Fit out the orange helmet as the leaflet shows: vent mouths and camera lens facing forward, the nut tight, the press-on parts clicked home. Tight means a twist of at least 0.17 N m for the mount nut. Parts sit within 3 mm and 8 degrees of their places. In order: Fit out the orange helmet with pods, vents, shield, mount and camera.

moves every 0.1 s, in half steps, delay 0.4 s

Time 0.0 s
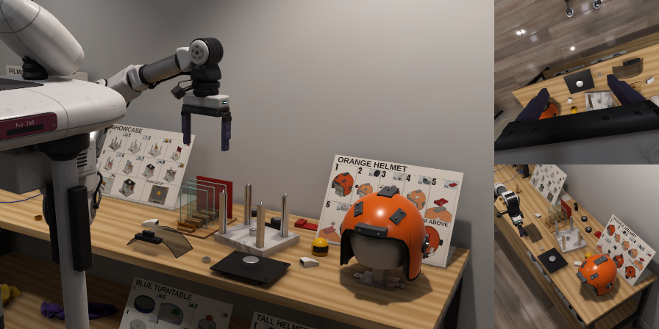C515 R474585608499600500417499556110e402563648

hold
R500496500
R500484500e500484500
R500468500e500466500
R500454500e500456500
R500448500e502454497
R500452500e501456498
R500456500e500458500
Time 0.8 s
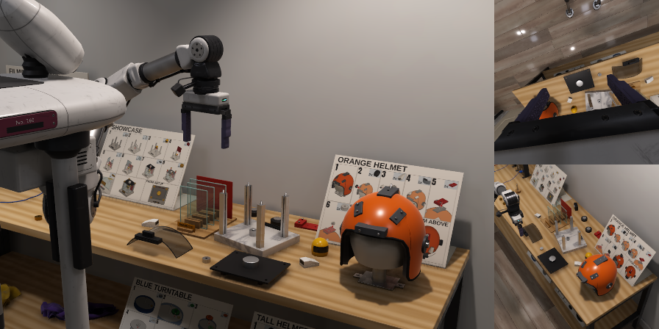C515 R474582608499600500417499556110e402562648

R500460500e500458500
R500460500e500458500
R500460500e500458500
R500458500e500458500
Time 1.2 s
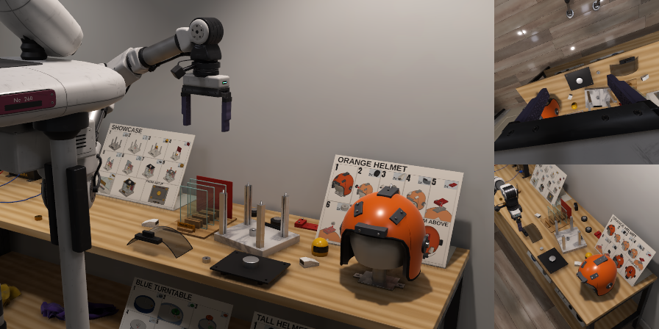C515 R474572608499600500417499556110e402552648

R500464500e499460502
R500478500e498470503
R500492500
hold
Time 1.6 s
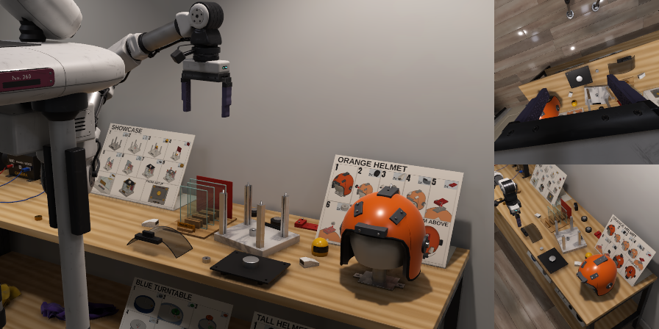C515 R474563608499600500417499556110e402543648

hold
hold
hold
B501499500
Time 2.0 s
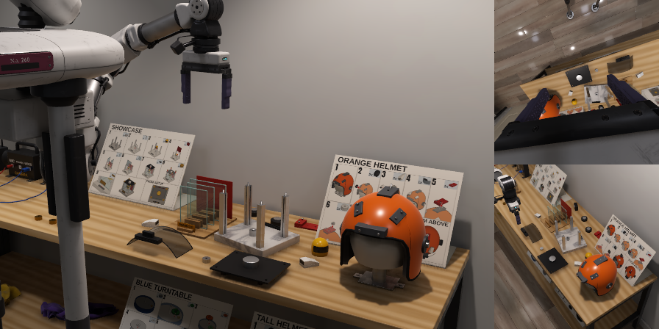C515 R474559608499600500417499556110e402537648

B503496500
B507492500
B512486500
B517481500
B522476499
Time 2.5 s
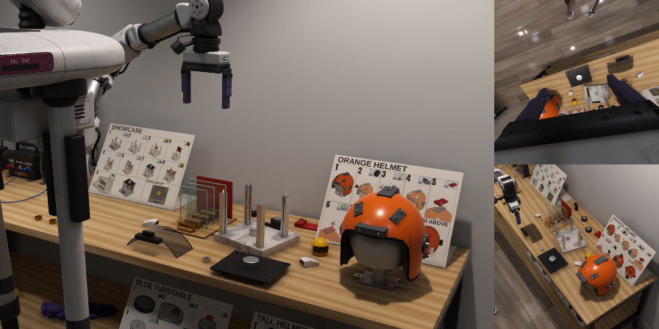C515 R474559608499600500417499556110e402537648

B525472499
B529469500
B531465500
B534462499
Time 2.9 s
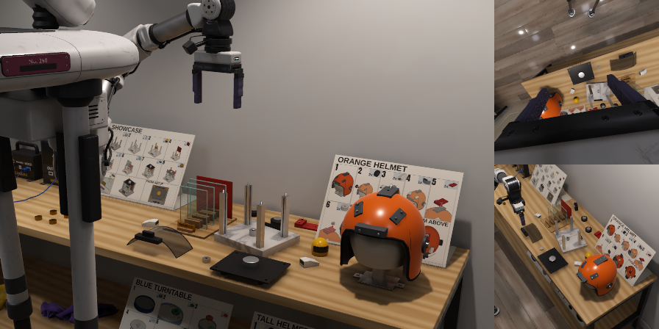C515 R483558609500600500417499556110e409537649

B536460499
B538458499
B538457500
B539457500
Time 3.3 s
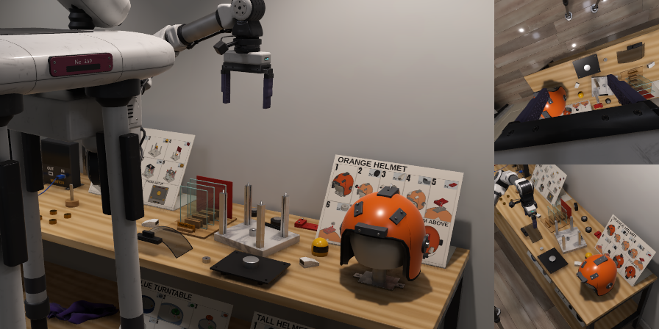C515 R502558611500600500417499556110e427537651

B539457499
B538457499
B537459499
B535461500
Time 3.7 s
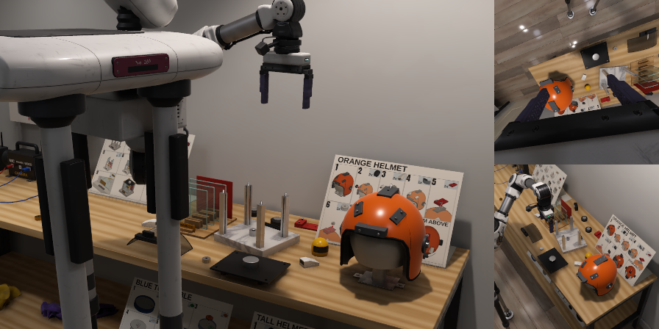C515 R526559614499600500417499556110e451537655

B533463500
B530466500
B527470499
B523474499
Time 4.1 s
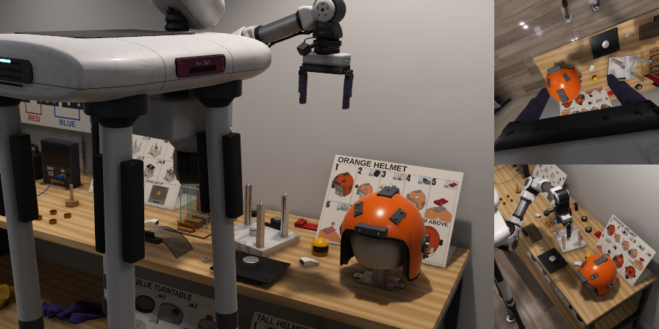C515 R551559617499600500417499556110e476537658

B520479500
B515483500
B511488500
B506493500
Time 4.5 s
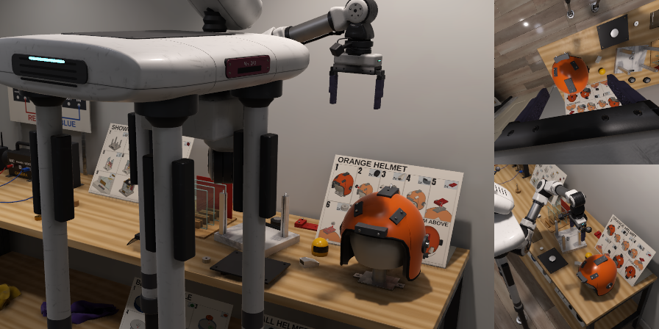C515 R570559620499600500418499557110e495537660

hold
hold
hold
hold
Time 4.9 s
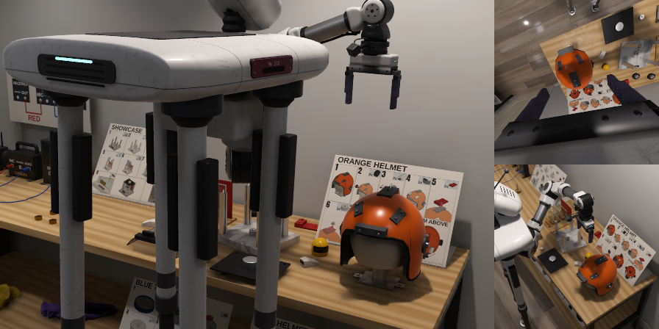C515 R578559621499600500418499557110e506537662

hold
R494520508502488501464
R489542517503474502500
R484562528505460504500
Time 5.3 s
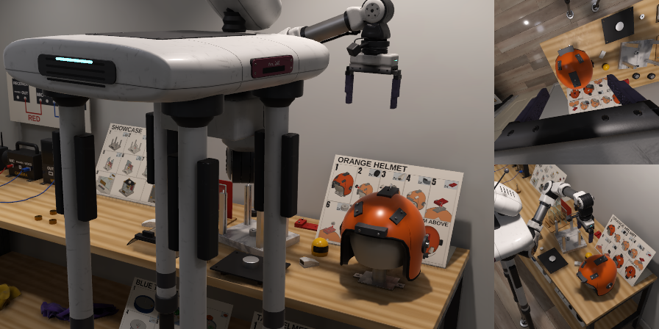C515 R578558621499600500418499557110e506537662

R482574534505450504500e462522513
R475588542506440502500e460536519
R471598551509434502500
R469600560510430500500e443530512
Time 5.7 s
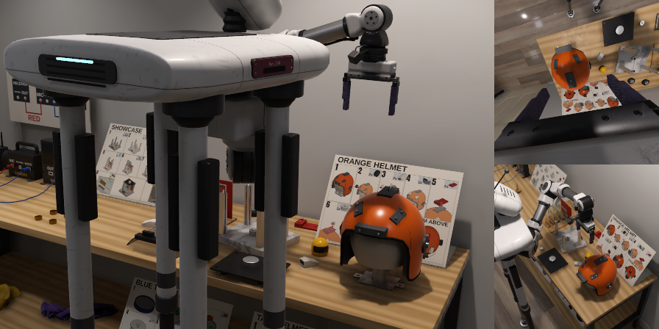C515 R577564623498600502411498545106e504538662

R468598564510428497500e449544517
R467594568510426497500e446540511
R465590572511426496500
R464584576512426494500
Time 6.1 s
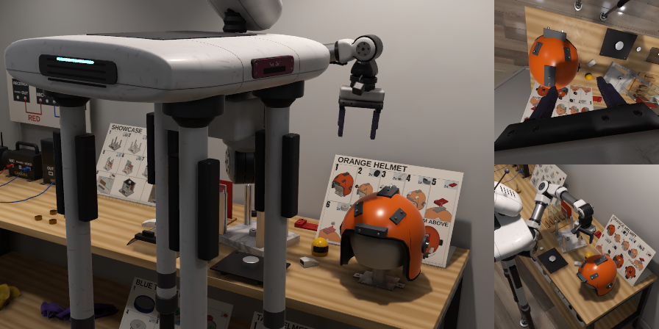C515 R572584633495600506400494501074e494543665

R465578579510428493500e449542504
R465572584510428493500e455554509
R466570587512426491500
R464562589513426493500
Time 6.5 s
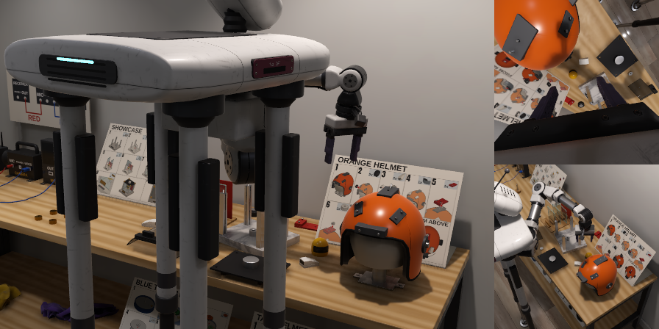C515 R566602646493599510411498454074e483550667

R463556590513428493500
R465552594515428491500
R467550596516428492500
R468546591516430492500
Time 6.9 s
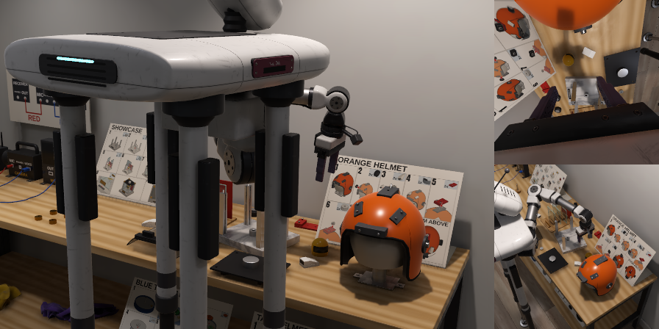C515 R557620667492599514454509411074e472559667

R469542590518430493500
R470538588520430493500
R472536585520430493500
R473536580522432494500
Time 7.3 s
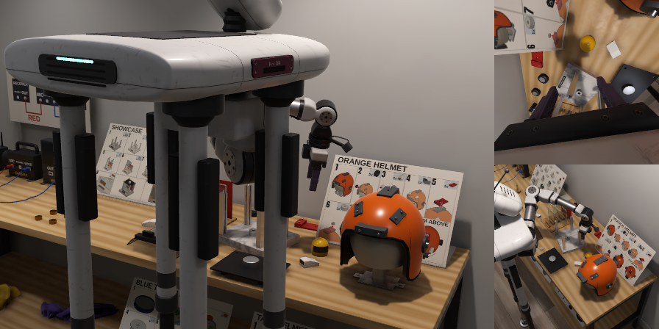C515 R550631687488597519507520402074e467562666

R476536577525432494500
R479536573526434492500
R482536567526434492500e519534515
R482538562529436492500
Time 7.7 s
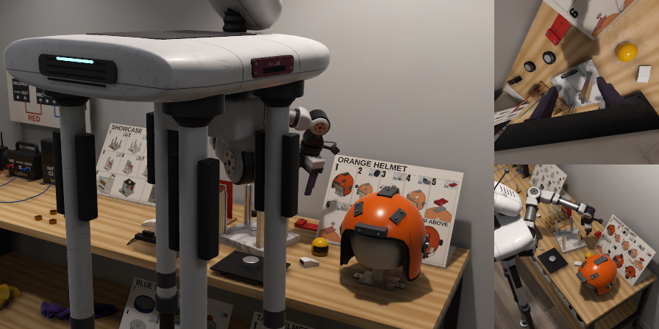C515 R544640705482595525555531422074e467565667

R484540556532436492500
R485542552532438492500
R487544546533438490500
R488548541537440488500
